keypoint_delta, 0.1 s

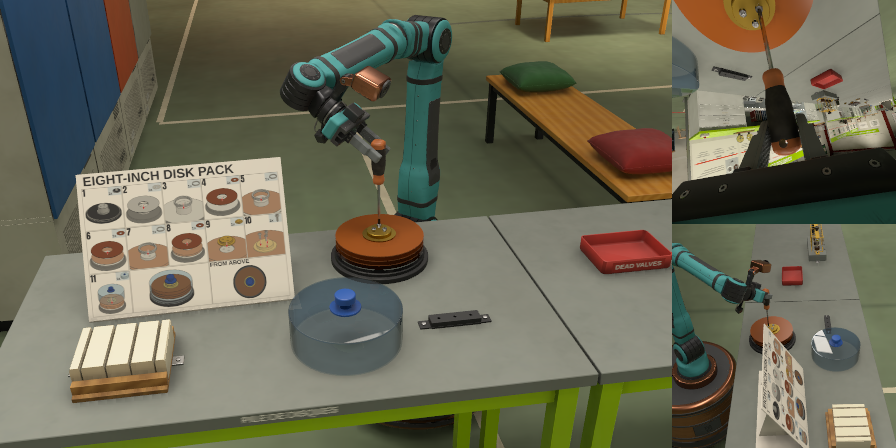R 75 558 1377, 73 56 -40, 49 -1 87, 33. Base. Camera 814, -2 47 88, 100 3 0

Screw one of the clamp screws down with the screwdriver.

R514484493473537518469539508 B500500500
